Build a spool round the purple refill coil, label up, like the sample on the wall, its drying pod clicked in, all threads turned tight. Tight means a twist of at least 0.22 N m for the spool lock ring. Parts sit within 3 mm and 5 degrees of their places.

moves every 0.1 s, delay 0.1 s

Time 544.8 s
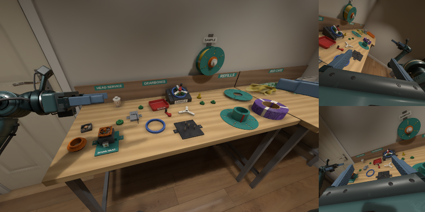C532 R573525315450507586586519548110e609595262 L457542332594507533533463413110e384585258

hold
R500497500 L500497500
R500490500e501490500 L500490500e500491500
R500482500e500482500 L500482500e500482500
R500476500e501475500 L500475500e500476501
R500474500e503474501 L500474500e499476502
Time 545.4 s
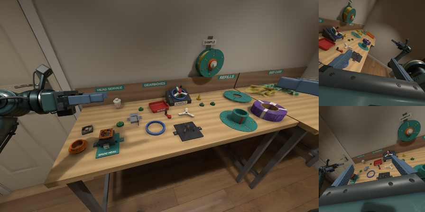C532 R573524315450507586586519548110e610594262 L457541332594507533533464413110e384584259

R500475500e502475501 L500476500e500477501
R500480500e498481500 L500480500e500479499
R500488500e493489498 L500488500e501484497
hold
L500500500
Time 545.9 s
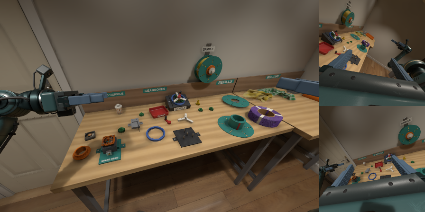C532 R573525315450507586586519548110e610596262 L457542332594507533533463413110e384585259

hold
hold
hold
hold
B500498501
B499496501
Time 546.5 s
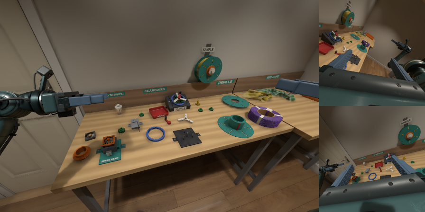C532 R573525315450507586586519548110e609595262 L457542332594507533533463413110e384585258

B498493502
B498491503
B498489504
B498487505
B497484506
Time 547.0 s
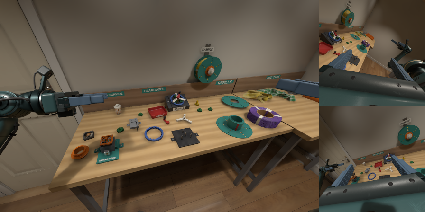C532 R573525315450507586586519548110e609595262 L457542332594507533533463413110e384585258

B496482506
B496480507
B495478508
B495477509
B495475509
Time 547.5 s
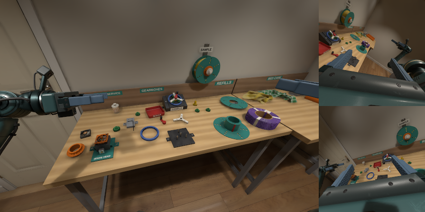C532 R573525315450507586586519548110e609595262 L457542332594507533533463413110e384585258

B495472510
B494470510
B493469511
B493468511
B493466512
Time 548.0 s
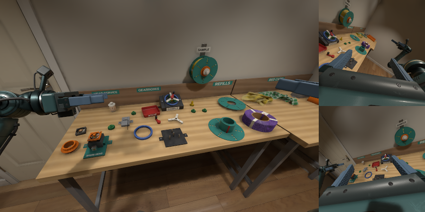C532 R573525315450507586586519548110e609595262 L457542332594507533533463413110e384585259

B493465512
B493464513
B493462514
B493461514
B492460514
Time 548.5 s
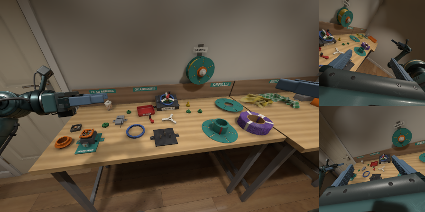C532 R573525315450507586586519548110e609595262 L457542332594507533533463413110e384585258

B492460514
B492460514
B492459515
B492459515
B492458515
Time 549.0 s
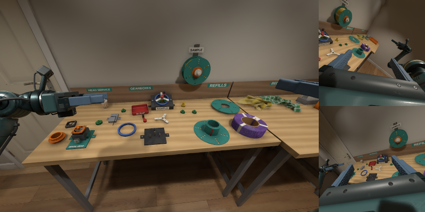C532 R573525315450507586586519548110e609595262 L457542332594507533533463413110e384585258

B492459514
B491458515
B491458515
B492458515
B492459515
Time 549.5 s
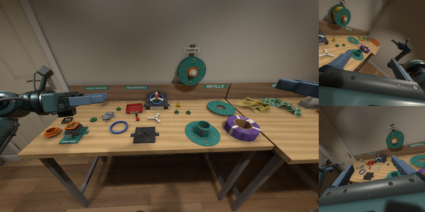C532 R573525315450507586586519548110e609595262 L457542332594507533533464413110e384585259

B492460514
B492461514
B492461514
B493462513
B493462513
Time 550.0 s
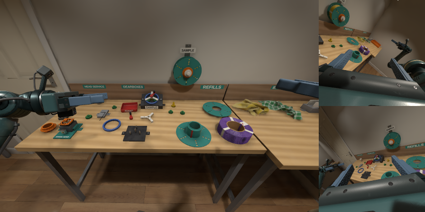C532 R573525315450507586586519548110e609595262 L457542332594507533533463413110e384585258

B493464513
B493466513
B493467512
B494468511
B494470510
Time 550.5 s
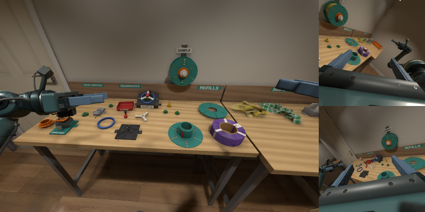C532 R573525315450507586586519548110e609595262 L457542332594507533533463413110e384585258

B494472510
B494473509
B495475509
B496477508
B496480508
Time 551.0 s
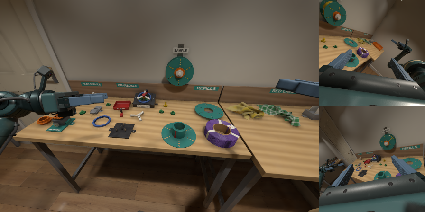C532 R573525315450507586586519548110e609595262 L457542332594507533533463413110e384585258

B496482506
B497484506
B497486505
B497488504
B498490503
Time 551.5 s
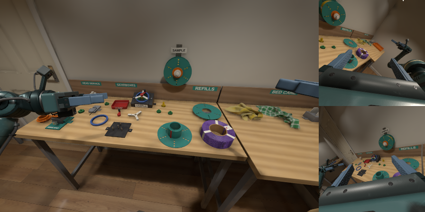C532 R573525315450507586586519548110e609595262 L457542332594507533533463413110e384585258

B499493503
B499495502
hold
hold
hold
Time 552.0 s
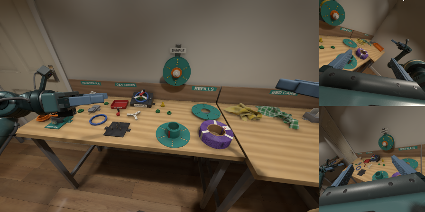C532 R573525315450507586586519548110e609595262 L457542332594507533533464413110e384585259

hold
R500500500499499499500
R500502501498498498500
R500506506495496496500
R501512512490492492493
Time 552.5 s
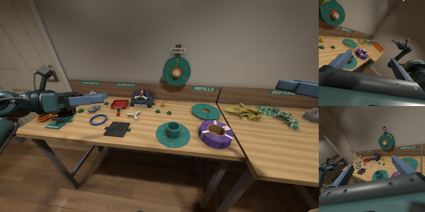C532 R573526316447512584585518550110e611594262 L457542332594507533533463413110e384585258

R502520522486488487500
R503529531484486484486
R504537539483485483500
R504543543484485484490
R504548544487485484500
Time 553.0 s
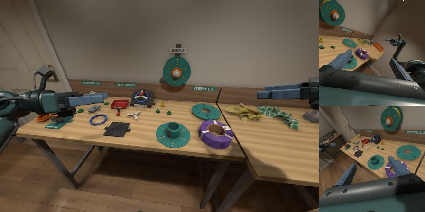C532 R575542333437548561574513566085e621579261 L457542332594507533533463413110e384585258

R502551542490485485490
R500553537491486485500
R499556532492487485495e500483520
R497559525494486485500e490501526
R494562519496484485500e485512526
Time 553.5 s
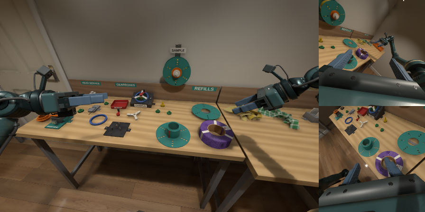C532 R575571351441573534557508582070e623569269 L457542332594507533533463413110e384585258

R493561510497483485500
R491559502498482486500
R493549498499484489500
R495536497500487492500
R497521497500492495500
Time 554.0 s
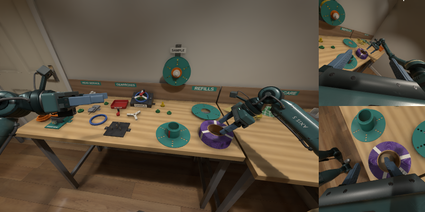C532 R572598352451586515531501595070e618575276 L457542332594507533533463413110e384585258

R499509498500496497500
hold
R500500500
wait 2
R500504500
R501510500501500500496
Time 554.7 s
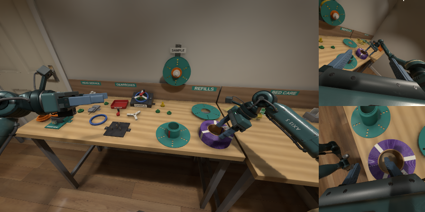C532 R571601352453587513528500596070e617575276 L457542332594507533533463413110e384585258

R502517500
R503521500500500500494
R502522500
R500520500
R500514500
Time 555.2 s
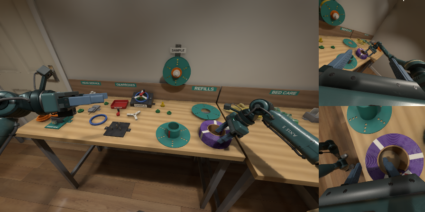C532 R572611352453587514528500596063e617578273 L457542332594507533533463413110e384585258

R500509500
R500505500
hold
hold
R500500500500500500466
hold
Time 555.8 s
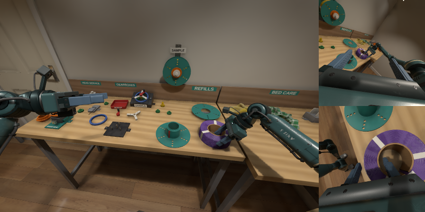C532 R572614352453587514528500596063e617579273 L457542332594507533533463413110e384585258

hold
hold
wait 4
R499499500
R499497500
R499493500500501500500
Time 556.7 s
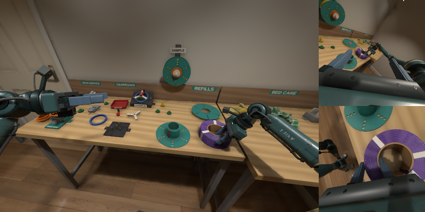C532 R572614352453587514528500596042e617579273 L457542332594507533533463413110e384585258

R498487501501502500500
R496479504502507500500
R492472507502513500500e501496502
R487467510503519500500e498498505
R483467513503523500500
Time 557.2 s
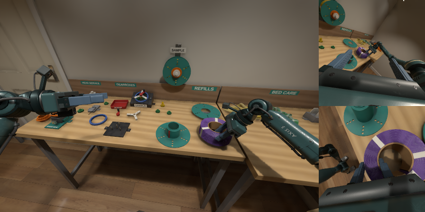C532 R570607353455588517539501592042e617577274 L457542332594507533533463413110e384585258

R479467518503526500500
R476470521502527500500
R473469525502527501500
R472470528502527501500
R471471530502527500500
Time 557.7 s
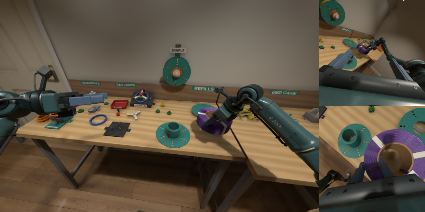C532 R557591364470587539580501561042e607577289 L457542332594507533533463413110e384585258

R470473531501527500500
R470474531501527500500
R468476531502527499500
R468478530502527499500e461472533
R467481530501527499500e464461530
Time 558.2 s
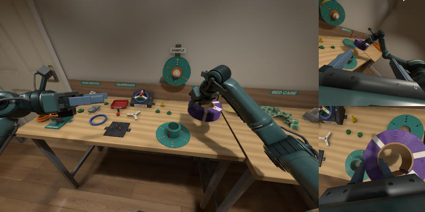C532 R541579381492587548599501515042e585570309 L457542332594507533533463413110e384585258

R469484529501528499500e461460526
R469488525501527499500e456461522
R470492521501527499500e453463517
R472496516501528499500e451465512
R474503509501528499500e449474507
